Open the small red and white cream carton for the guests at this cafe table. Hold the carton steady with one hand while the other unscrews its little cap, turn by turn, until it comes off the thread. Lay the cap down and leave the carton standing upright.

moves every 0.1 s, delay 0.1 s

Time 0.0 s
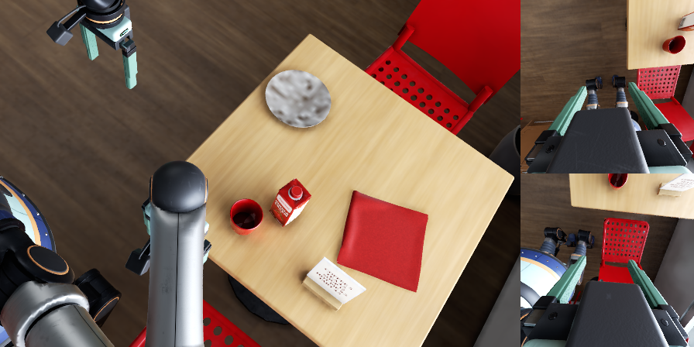C563 R498702310499600499581500441080e497661242 L464701390500600500581500442080e396656411

hold
R504502503501500499500e498497500
R510505507502501497500e495492499
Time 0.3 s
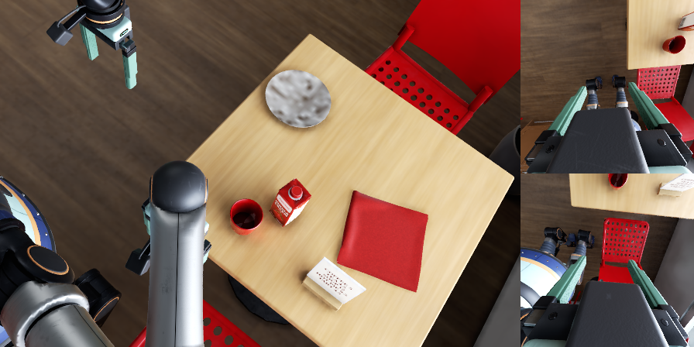C563 R498702310499600499581500441080e497661242 L464701390500600500581500442080e396656411

R521512514504502495500e499495502
R534521522507503492500e507504505
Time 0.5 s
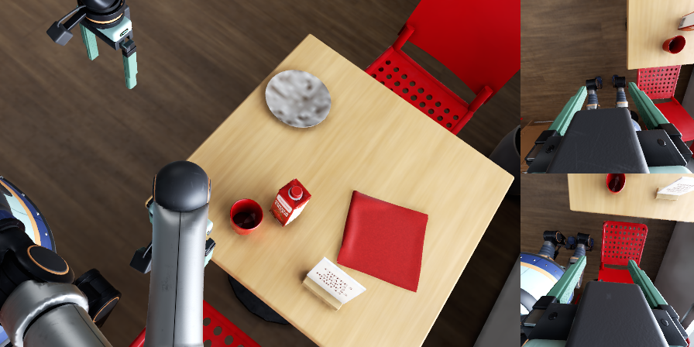C563 R501704312503600502580499440080e497659241 L464701390500600500581500442080e396656411

R541526527508504490500e515513507
R543528528509504489500e518519508
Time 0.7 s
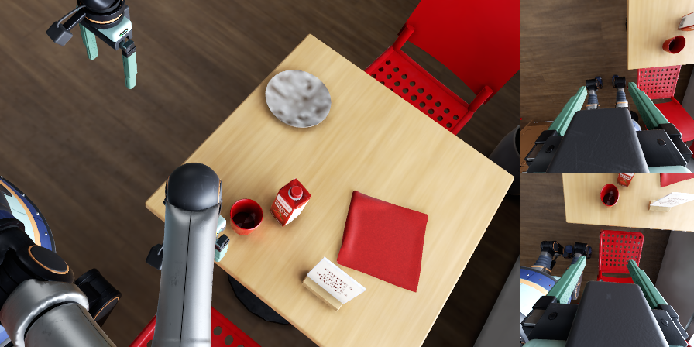C563 R506707316507600506579498439080e498660243 L464701390500600500581500442080e396656411

R541530528510504489500e516521508
R539532528510504489500
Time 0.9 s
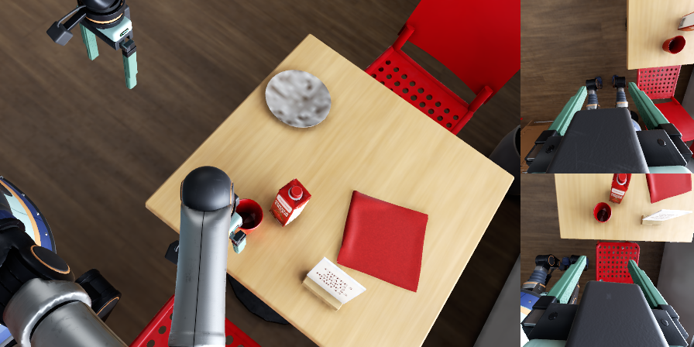C563 R518715324516598513577496436080e502664245 L464701390500600500581500442080e396656411

R538535528510504489500
R536536526511504489500
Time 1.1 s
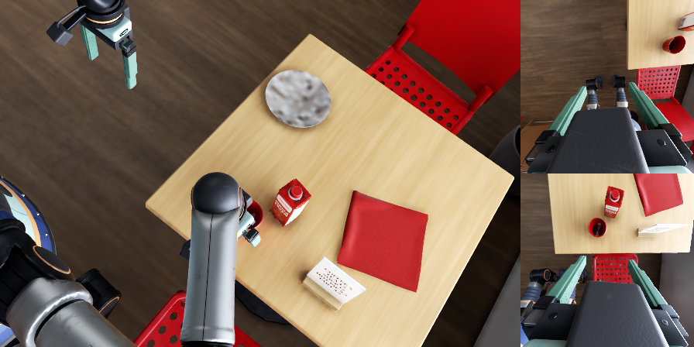C563 R526723330525595519574494433080e505668247 L464701390500600500581500442080e396656411

R533538525512504488500
R531540526513505487500
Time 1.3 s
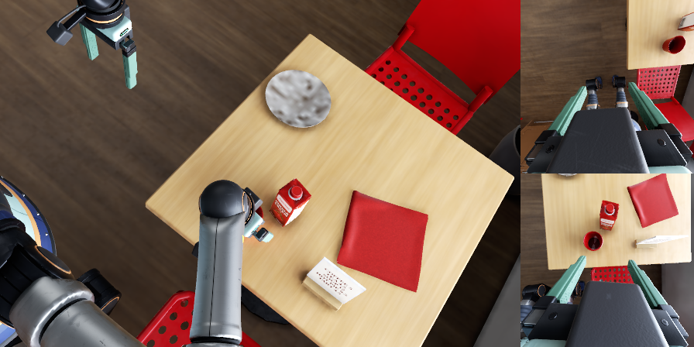C563 R534731335533591526572494431080e508672248 L464701390500600500581500442080e396656411

R527541525514505487500
R524544525516505485500
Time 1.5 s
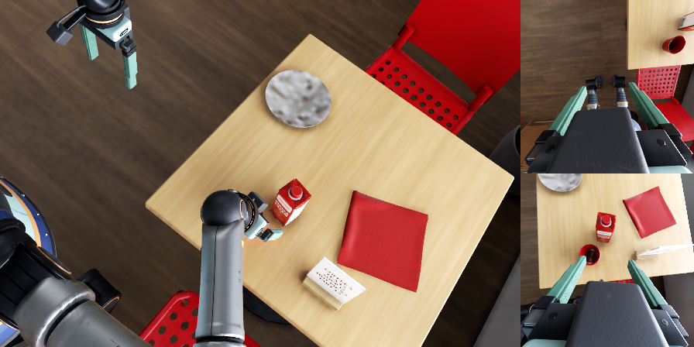C563 R540740341541585533569494428080e510680249 L464701390500600500581500442080e396656411

R517539521516505485500e498555501
R510530516516504486500e491552499
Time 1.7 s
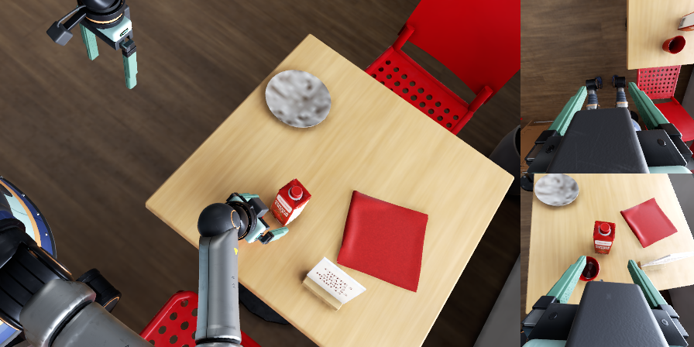C563 R544749346551576541566496425080e511691250 L464701390500600500581500442080e396656411

R506520511513504488500e490539497
R502510506509502492500e492523499
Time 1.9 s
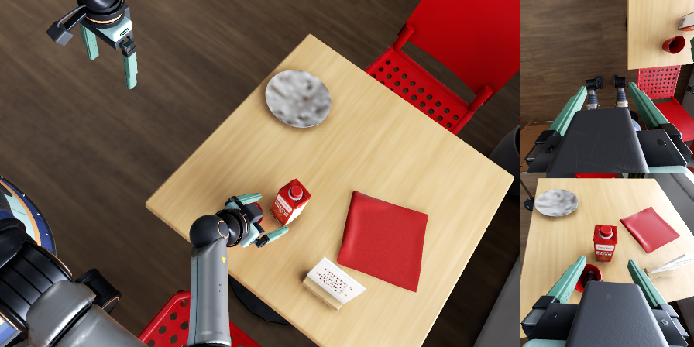C563 R546755349559565547563498423080e510703250 L464701390500600500581500442080e396656411

R500504503505501496500
R500501501
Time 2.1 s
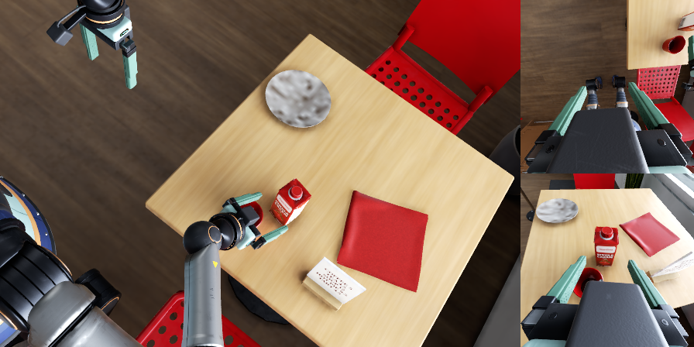C563 R546757350563560550562499422080e508708250 L464701390500600500581500442080e396656411

hold
hold
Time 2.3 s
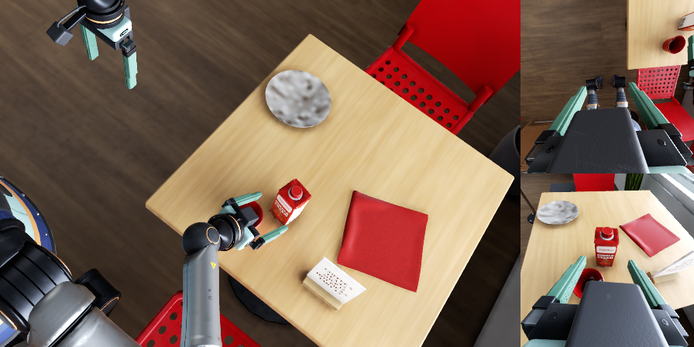C563 R546757350563559550562500422080e507709250 L464701390500600500581500442080e396656411

R503505503
R508510507
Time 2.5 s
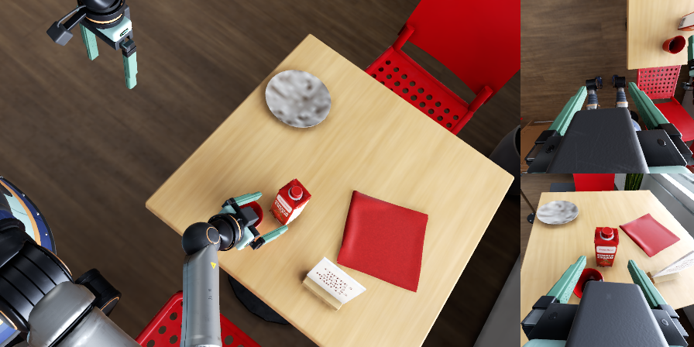C563 R546757350563559550562500422080e507709250 L464701390500600500581500442080e396656411

R514516511
R518521515
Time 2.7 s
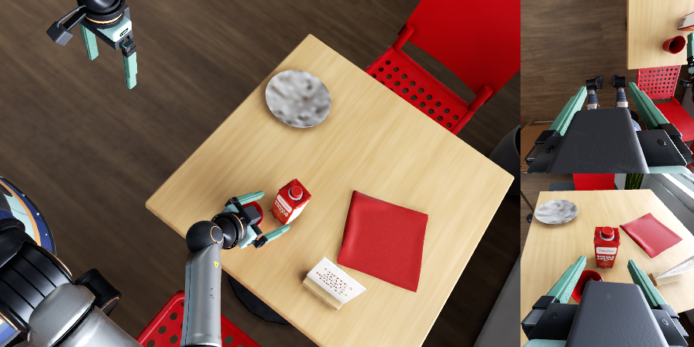C563 R549760352563559550562500422080e507713251 L464701390500600500581500442080e396656411

R519523518501499500500
R520521518
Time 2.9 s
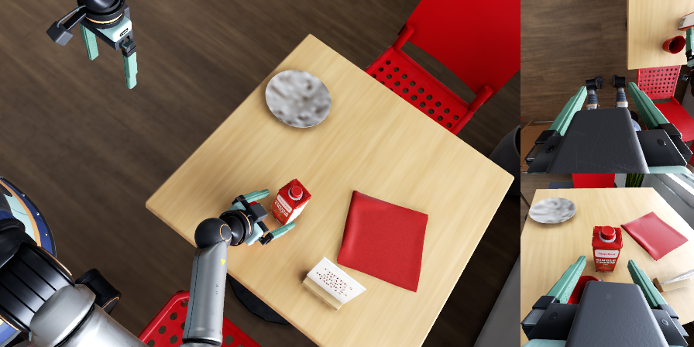C563 R553765356563559550562500422080e506720254 L464701390500600500581500442080e396656411

R519518516
R517516514
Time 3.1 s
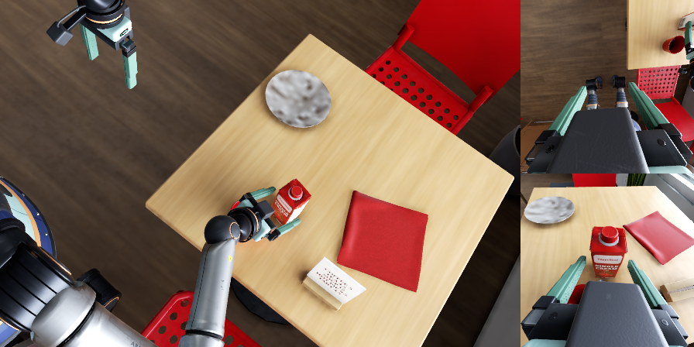C563 R557769360563559551563500422080e505725259 L464701390500600500581500442080e396656411

R512511509500499500500
R508506505
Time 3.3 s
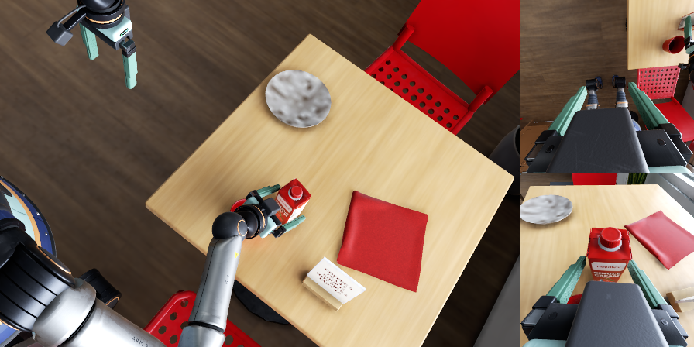C563 R560772362563559551563500422080e505728263 L464701390500600500581500442080e396656411

R504503502
hold
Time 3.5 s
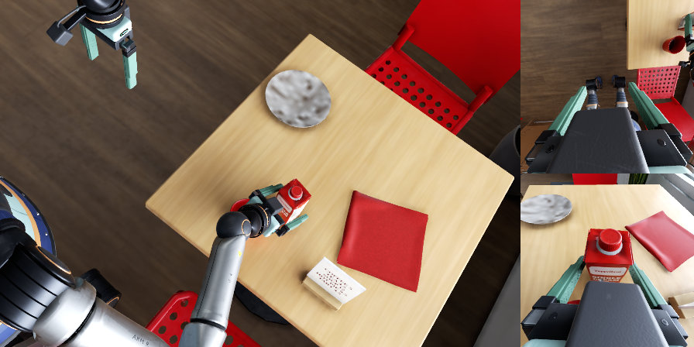C563 R562773363562559551564500423080e505729264 L464701390500600500581500442080e396656411

hold
hold
R500500500500500500494
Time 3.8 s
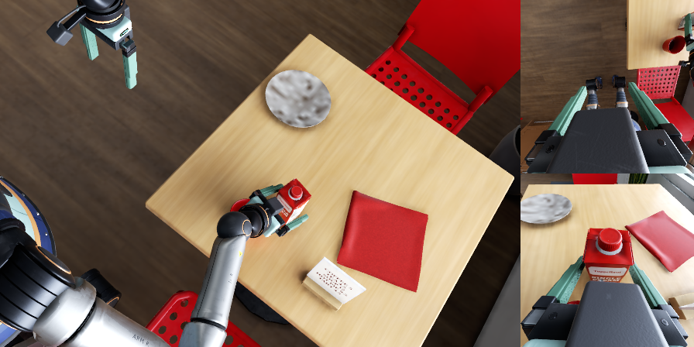C563 R562774364562559551564500423080e505730265 L464701390500600500581500442080e396656411

hold
R500500500500500500494
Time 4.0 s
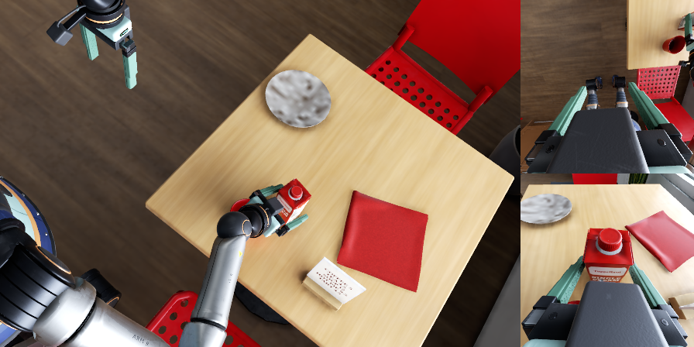C563 R562774364562559551564500423075e505730264 L464701390500600500581500442080e396656411

hold
R500500500500500500494
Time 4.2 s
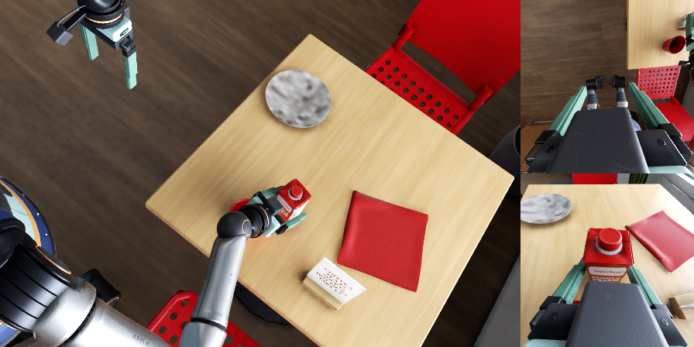C563 R562774364562559551564500423069e505730265 L464701390500600500581500442080e396656411

hold
R500500500500500500494
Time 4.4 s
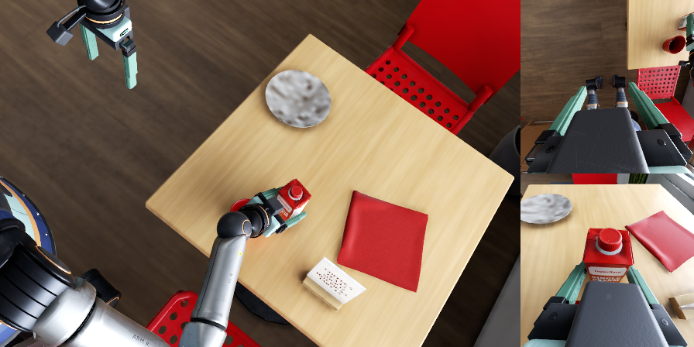C563 R562774364562559551564500423063e505730265 L464701390500600500581500442080e396656411

hold
R500500500500500500494
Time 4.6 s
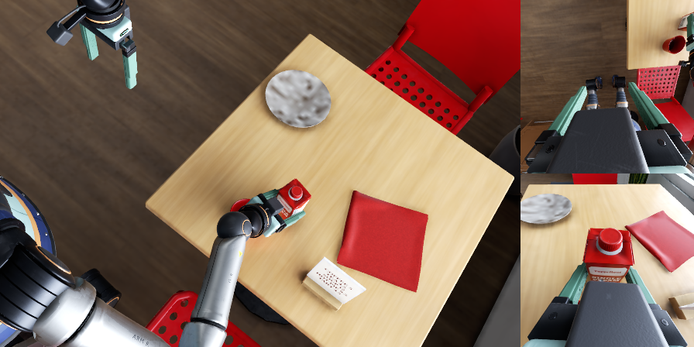C563 R562774364562559551564500423057e505730265 L464701390500600500581500442080e396656411

hold
hold
